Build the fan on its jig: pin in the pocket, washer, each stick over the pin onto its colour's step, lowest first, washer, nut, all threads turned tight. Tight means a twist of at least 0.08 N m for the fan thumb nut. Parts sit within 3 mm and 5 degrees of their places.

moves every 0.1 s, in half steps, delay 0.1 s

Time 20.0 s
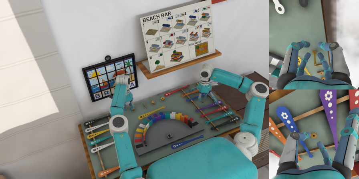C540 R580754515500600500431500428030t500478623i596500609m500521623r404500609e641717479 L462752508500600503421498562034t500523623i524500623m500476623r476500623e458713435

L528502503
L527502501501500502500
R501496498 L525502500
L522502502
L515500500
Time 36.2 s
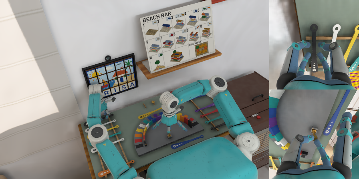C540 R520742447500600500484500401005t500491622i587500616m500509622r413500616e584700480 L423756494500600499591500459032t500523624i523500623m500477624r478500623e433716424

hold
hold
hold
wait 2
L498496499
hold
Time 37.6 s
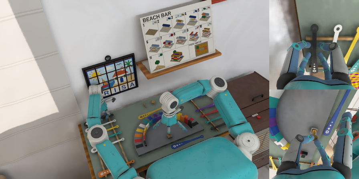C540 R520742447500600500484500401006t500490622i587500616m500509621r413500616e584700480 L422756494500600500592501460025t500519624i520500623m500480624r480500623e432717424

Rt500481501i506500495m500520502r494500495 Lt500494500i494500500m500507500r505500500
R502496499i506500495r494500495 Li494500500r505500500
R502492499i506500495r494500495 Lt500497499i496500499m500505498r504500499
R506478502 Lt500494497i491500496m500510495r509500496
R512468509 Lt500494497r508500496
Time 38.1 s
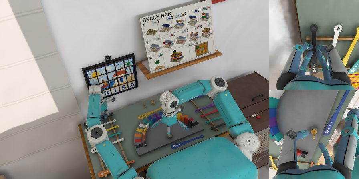C540 R520740447500600500484500401044t500471623i596500609m500528623r404500609e585699480 L422756494500600500592500460012t500513623i513500623m500487623r486500623e432717424

R536470528 L502494499t500493497i491500496m500509496r509500496
R560480547 L502490499t500493497i491500495m500510495r510500495
R576492557 L505480495t500492496i489500494m500512494r512500494
R581500561e596510511 L513470491i488500494m500513494
R583504561e599500500 L535462478500502500500i489500494m500512494
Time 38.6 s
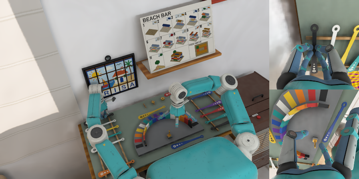C540 R536736460500600500484500401044t500471623i597500608m500529623r403500608e603700483 L424753494500600500592500460011t500512623i513500623m500488623r486500623e432715423

R583506561 L563462465
R581508561 L579468453500504500500t500493496m500511494r511500494
R581510563 L589478447t500493497i491500495r510500495
R581508563502500499500 L593482444500502500500t500494497m500510495
R581508563 L595482445500504500500e491474481
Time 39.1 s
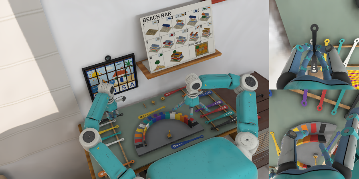C540 R557739478499600500484500401044t500471623i597500608m500529623r403500608e628705481 L445746482499600500591501458011t500512623i513500623m500488623r486500623e424712415

R581508561501500498500 L595484445r509500495e500464485
R581508563 L595486445499504498500i492500496m500509496r509500496
R581508563 L595488445
R579510560 L595488447501504498500t500495497r508500496
R574508555 L595486447500504500500i493500496m500508496
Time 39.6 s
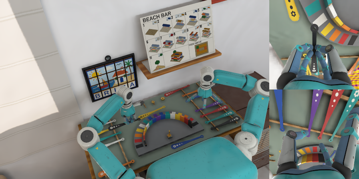C540 R579742495500600500484500401044t500471623i597500608m500529623r403500608e646710474 L471743468500600500589500455011t500512623i513500623m500488623r486500623e425705414

R564506548 L595486447t500495498i493500497r507500496
R547502535 L595488447498502499500r508500496
R531500523 L593486446500504500500t500494497i491500496m500510495r509500495e539476519
R516500510 L586486448501504498500i492500496m500509495e541474517
R506498502 L578488455t500495497i494500496m500507496r507500496
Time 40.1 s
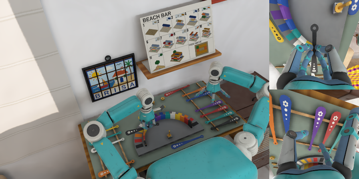C540 R590744505500600500484500401044t500471623i597500608m500529623r403500608e652711471 L496740454500600500588500452011t500512623i513500623m500488623r486500623e435699419

L559492466498502499500t500496498i495500497m500506497r506500497
L539494477500502500500
L518496488t500494497i492500496m500509495r509500496
Lt500493497i490500495m500511495r510500495
Lr511500495
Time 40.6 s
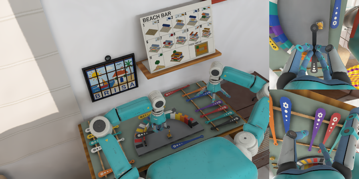C540 R590744505500600500484500401044t500471623i597500608m500529623r403500608e652711471 L506739449500600500587500451011t500512623i513500623m500488623r486500623e440697421

hold
Li491500495m500510495r510500495
Lt500495497i493500496m500508495r508500495
Lt500496498i494500498m500506497r506500497
Lt500497498i496500498m500505497r505500497
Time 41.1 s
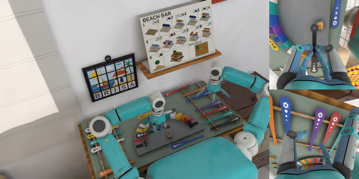C540 R590744505500600500484500401044t500471623i597500608m500529623r403500608e652711471 L506739449501600500587499451011t500512623i513500623m500488623r486500623e440697421

Li495500497m500506497r506500497
Rt500493503i496500503m500506502r504500503 Li495500497
Rt500480504i489500508m500520503r511500508
Rt500468503i482500512m500535502r518500512
Rt500464498i480500511m500538498r520500511
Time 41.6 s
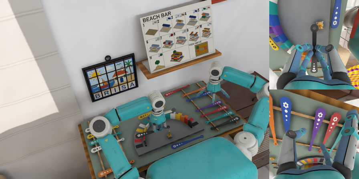C540 R590744505500600500484500401077t500454627i588500615m500545627r412500615e652711471 L506739449501600500587499451011t500512623i513500622m500488623r486500623e440697421

Ri485500508r515500508
Rt500485496
hold
hold
R498498501503500497500t500501500i497500501m500499500r503500501 L503498488499500502500
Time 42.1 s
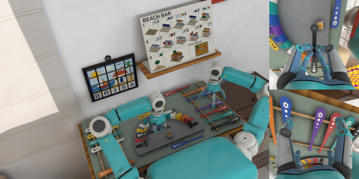C540 R590744505500600500484500401126t500427623i573500623m500572623r427500623e652711471 L506739449501600500587499451011t500512623i513500622m500488623r486500623e440697421

R493498504506500493500t500513500i489500500m500490500r511500500 L506498479t500493497i491500495m500510495r510500495
R486500507507502489500i487500500m500488500r513500500 L506498477499500502500t500492496i488500494m500513493r512500493
R480500511510502486500t500511500i489500500m500489500r511500500e471488517 L505498483498500501500r513500493
R477502515513502483500t500507500i489500500m500490500r511500500e466486518 L503502490
R475502516515502481500t500505500i488500500m500489500r512500500e462480517 L501504496i489500494m500512494r512500494
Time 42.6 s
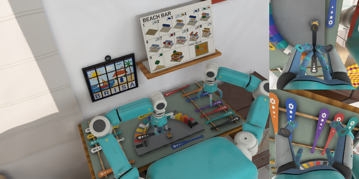C540 R586744508511599508484510402104t500441623i559500623m500559624r441500623e645709474 L507740445499600498587500451011t500512623i513500623m500488623r486500623e440697421

R475502516515502481500t500505500i488500500m500489500r512500500e456478517 L501506498
R475500518515502481500t500505500i489500500m500490500r511500500e457478515 L501510498
R475502518516502479500t500506500i488500500m500489500r512500500e455478515 L501516498t500493497i490500495m500511495r511500495
R475502518516504479500t500508500i488500500m500489500r512500500e453476512 L500520500
R473502516515504481500t500508500i488500500m500489500r512500500e452476510 L501522498i491500495m500510495r510500495
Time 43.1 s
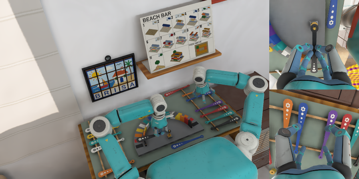C540 R579745513529593522485527405080t500450623i542500623m500543624r458500623e633703478 L507744445499600498587500451011t500512623i513500623m500488623r487500623e440698422

R473502518515502481500t500509500i488500500m500488500r512500500e448476509 L501522498t500494497i492500496m500509495r509500495
R472502519515502481500t500508500i488500500m500487500r512500500e447476506 L501522498t500496498i494500497m500507496r507500496
R472502519515502481500t500511500i487500500m500487500r513500500e443478505 L501522498t500497498i495500498m500505497r505500497
R472502519515502481500t500512500i494500500m500494500r506500500e439480504 L501516498i496500499r504500498
R472500521516502479500t500512500i494500500m500493500r506500500e433480503 L501508498i497500498m500504498
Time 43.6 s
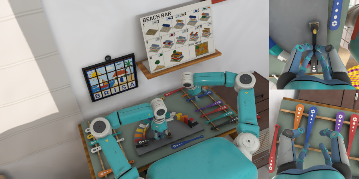C540 R572747519546582534489543410049t500464624i526500624m500527624r474500624e618697480 L507750445499600498587500451011t500512623i513500623m500488623r486500623e439702423

R469500525514504479500t500513500e428480499 L501502498t500496498i494500497m500507497r507500497
R463500530513504481500t500503499i493500498m500492498r507500498e419486499 Lt500495498i493500496m500508496r508500496
R459496539511506480500t500503500i499500500m500498500r501500500e408490494 Lt500494497i491500495m500510495r510500495
R455494544509506482500t500503500e399496490 Lt500493497
R454492550506508487500t500504500m500501500e399510490 Lt500494497
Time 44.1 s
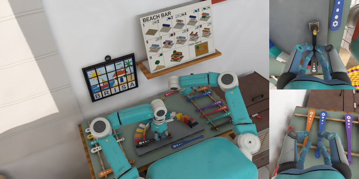C540 R562746529562568540494555417034t500474623i522500623m500522623r478500623e594694479 L507751445499600498587500451011t500512623i513500623m500488623r486500623e439702423

R455492554504508493500i501500500m500501500r499500500 Li491500496
R460498556501510502500
R468508551497510512500 Li492500496m500509495r509500495
R479512540495508519500 Lm500509496r508500496
R488514530496506524500 Lt500495497m500508496
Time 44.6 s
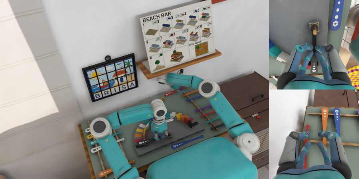C540 R552747542562571533484553417032t500477623i523500623m500523623r477500623e575705479 L506751445499600498587500451011t500512623i513500623m500488623r486500623e439702423

R494512523494506523500 Li493500496
R497512518492504521500
R499510512493504517500 Li492500496m500509496r509500496
R502504509496502515500 Lt500493497i490500495m500511494r511500494
R500502506497502512500 Lt500492496i488500494m500513493r512500493
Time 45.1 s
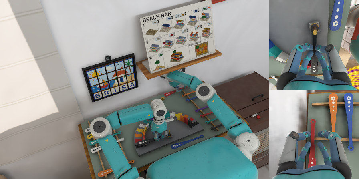C540 R550751547549583527472544415032t500477623i523500623m500523623r477500623e574710480 L506751445499600498587500451011t500512622i513500623m500488623r486500623e439702423

R501500504498502508500
Li489500494m500512493r512500494
Lm500512494r511500494
hold
R501498498 Lt500493497i490500495m500511495r511500495
Lr510500495
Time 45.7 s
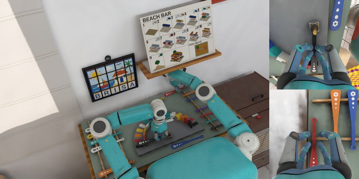C540 R550752547546585525470542414032t500477623i523500623m500523623r477500623e574711480 L507751445499600498587500451011t500512623i513500623m500488623r486500623e439702423

Li491500495m500510495
Lt500494497i492500496m500509495r509500495
Lt500495498i494500497m500507496r507500496
Lt500497498i495500497m500505497r505500497
R500500500497500505500 Li496500498r505500498
R501504502493500513500 Lt500497499r504500498
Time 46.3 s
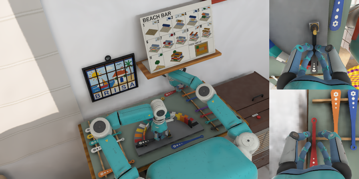C540 R550752547546585525470542414032t500477623i523500623m500523623r477500623e574711480 L507751445499600498587500451011t500512623i513500623m500488623r486500623e439702423

R501508502490498522500 Lt500496498i494500497m500507497r507500497
R504510501486498529500 Lt500494497i491500495m500510495r510500495
R506508502486500529500 Li492500496r509500495
R504506501487502526500 Lm500509496r508500496
R502500499490500520500 Lt500495497
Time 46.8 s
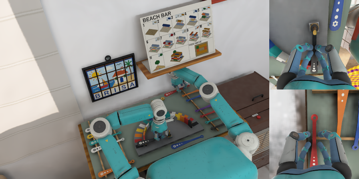C540 R550755548526596515463524410032t500477623i523500623m500523623r477500623e580712483 L507751445499600498587500451011t500512623i513500623m500488623r486500623e439702423

R502498499492500514500 Li493500496m500508496
R502498499496500507500
Lt500494497i492500496m500509495r509500495
Lt500493497i490500495m500511494r511500495
Lt500492496i488500494m500513493r512500494
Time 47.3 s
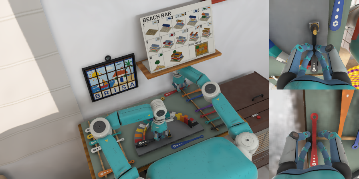C540 R550756548517598510461516409032t500477623i523500623m500523623r477500623e582712483 L507751445499600498587500451011t500512623i513500622m500488623r486500623e439702423

hold
Li489500494m500512493
Lt500493496i490500495m500511494r511500494
Lt500493497r510500495
Rt500504500i496500500m500495500r504500500 Lt500494497i491500496m500510495
Rt500505500i495500500r505500500 Lt500498498i495500497m500505497r505500497
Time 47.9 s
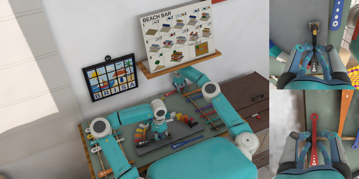C540 R550756548517598510461516409031t500478623i522500623m500522623r478500623e582712483 L507751445499600498587500451011t500512623i513500623m500488623r486500623e439702423

Rt500505500m500495500 Lt500505500i504500500m500496499r497500499
Rt500505500i495500500m500494500r505500500 Lt500510500i509500500m500490500r492500500
Rt500505500i495500500m500494500r505500500 Lt500511501i511500501m500489501r490500501
Rt500503500i497500500m500497500r503500500 Li508500501m500491501r492500501
Rt500503498i495500497m500494497r506500497 Lt500503501
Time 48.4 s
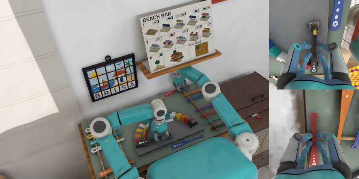C540 R550756548517598510461516409017t500485623i515500623m500515624r484500624e582712483 L507751445499600498587500451030t500522623i521500623m500479623r478500623e439702423

Rt500506497i491500495m500490494r510500495 Lm500499500r499500500
Rt500508496i488500494m500487493r513500493 L501492498
R500496500506500502500t500504498i493500497m500492496r508500496 L491480494
R502498499514498504500t500505497i492500496m500492496r508500496 L479468484500498500500
R503496497523498508500i491500495m500491495r509500495 L453472465500496500500t500500499
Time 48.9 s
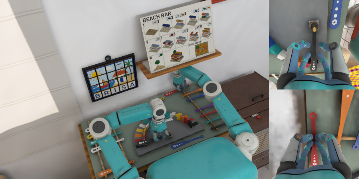C540 R550755548516598515462520410011t500487622i512500622m500511621r488500621e587710484 L504747444499600498587500452032t500523624i523500623m500477623r477500623e437700421

R503494495528498512500 L428482450501496498500
R502490494532496513500t500506497 L413492440501496498500e417500424
R500486494534496511500 L411498437500496500500e421504417
R499482489536498514500 L413506438498494499500e423512409
R495482486536500514500 L411510439498494499500e427518400
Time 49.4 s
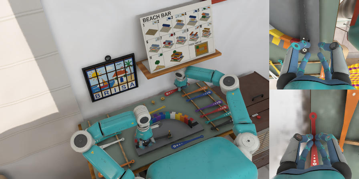C540 R550753548505590543460541418011t500487622i512500621m500511621r488500621e608701483 L483746428501600498590499455032t500523623i523500623m500477623r477500623e416701400

R492482477535504516500 L413514440498496499500e436520392
R486482465533508517500 L415518438498496499500e446522384
R476476444526512519500 L420522443498496499500e461520384
R464472424515514521500 L430520452498496501500e473512391
R459472413502512515500 L448514463498496501500e487508418
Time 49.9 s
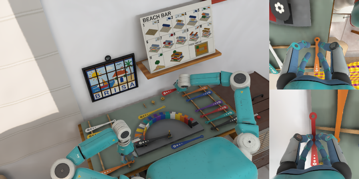C540 R545748536495576564446552434011t500487622i512500621m500511621r488500621e616694479 L461752413502600497591497459032t500523623i523500623m500477623r477500623e404706369

R456476408490508508500e475468485 L467510475
R454478407482506504500 L483504487
R455480405477506500500
R456482408476506498500
R454482407476506498500
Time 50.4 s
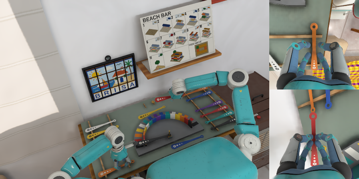C540 R533743511497585552440541431011t500487622i512500621m500511621r488500621e607687476 L456753409501600497592497460032t500523623i523500623m500477623r477500623e403707362

R452482407476506498500
R454484407476506496500
R454486407474504495500
R454486407474504495500
R454490407476506496500
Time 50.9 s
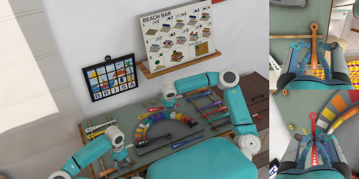C540 R521740485503595532438527426011t500487622i512500621m500511621r488500621e592684472 L456753410501600497592497460032t500523623i523500623m500477623r477500623e403707362

R455494405476506496500e442490478
R455494405477506494500e440494476
R456494408479504494500
R458498416479504494500
R464496426481504495500
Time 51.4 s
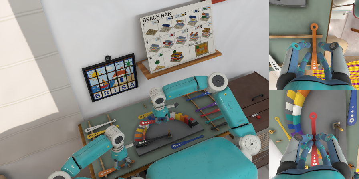C540 R510740459510599511435515425011t500487622i512500621m500511621r488500621e576683466 L456753410501600496592497460032t500523623i523500623m500477623r477500623e403707362

R474496443486504496500
R483496462492502498500
R493498481
R498498493498500501500
hold
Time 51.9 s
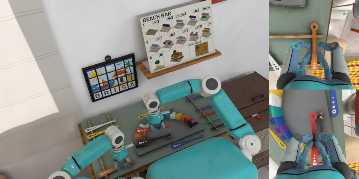C540 R505740450512599504434511425011t500487622i512500621m500511621r488500621e570684463 L456753409501600497592497460032t500523623i523500623m500477623r477500623e403707362

hold
hold
R499498487498502499500 L502506499
R499500479494504498500 L502514499
R497500479494504498500 L503516497
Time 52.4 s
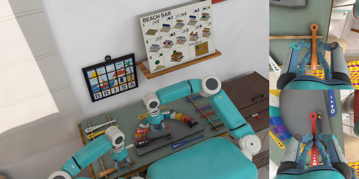C540 R505740448513599501433509426011t500487622i512500621m500511621r488500621e570684463 L456755410501600497592497460032t500523623i523500623m500477623r477500623e403707362

R498500483496504499500 L503512497
R501502490 L501506498
R501504496
R501506498
R501510498
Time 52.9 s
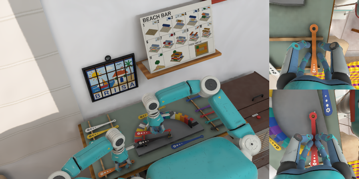C540 R505741446513599499432508427011t500487622i512500621m500511621r488500621e569685463 L456757409501600496592497460032t500523623i523500623m500477623r477500623e403708362

R501520498
R501528498
R501530498
R501530498
R500522500
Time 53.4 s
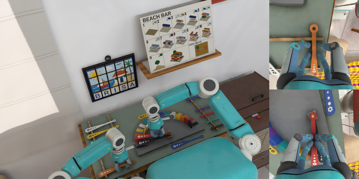C540 R505749446513599499432509427011t500487622i512500621m500511621r488500621e568688465 L456757409501600497592497460032t500523623i523500623m500477623r477500623e403708362

R500510500
R501502498
hold
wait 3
Rt500504497i493500496m500494496r507500496 Lt500493500i495500500m500505500r505500500
Rt500496500i502500500m500503500r497500500 Lt500490500
